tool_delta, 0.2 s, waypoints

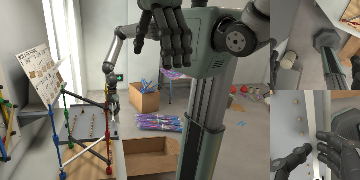R -140 597 1045, 1 100 0, 99 -1 14, 6, tips 0 -14 144, 23 10 146, 0 10 146, -23 10 146. L 44 67 378, 0 100 0, -47 0 88, 126, tips 0 76 145, 23 -74 147, 0 -74 147, -23 -74 147. Base. Camera 670, 1 38 93, 100 -2 0

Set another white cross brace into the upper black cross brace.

R486491444500500506494t500519491i500491496m500490496r500492496 L500500500500500500500 B500500500
